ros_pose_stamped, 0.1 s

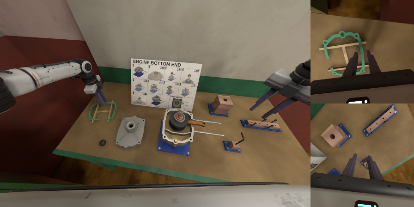R 387 -449 189, -1 0 -100, -84 -54 0, 36. L 597 331 26, 0 0 -100, 100 7 0, 30. Base. Camera 146 -2 550, 63 -1 -77, -2 -100 0
right_pose: {position: {x: 0.3875, y: -0.4490, z: 0.1885}, orientation: {x: 0.879, y: -0.477, z: -0.004, w: 0.000}}
right_gripper: {position: 0.0364}
left_pose: {position: {x: 0.5966, y: 0.3309, z: 0.0259}, orientation: {x: 0.683, y: 0.731, z: 0.000, w: 0.001}}
left_gripper: {position: 0.0302}
base: {forward: 0.0000, left: 0.0000, turn_left: 0.000}

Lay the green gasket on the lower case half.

right_pose: {position: {x: 0.3874, y: -0.4490, z: 0.1886}, orientation: {x: 0.879, y: -0.477, z: -0.004, w: 0.000}}
left_pose: {position: {x: 0.5966, y: 0.3309, z: 0.0219}, orientation: {x: 0.683, y: 0.731, z: 0.000, w: 0.001}}
base: {forward: 0.0001, left: -0.0001, turn_left: 0.000}
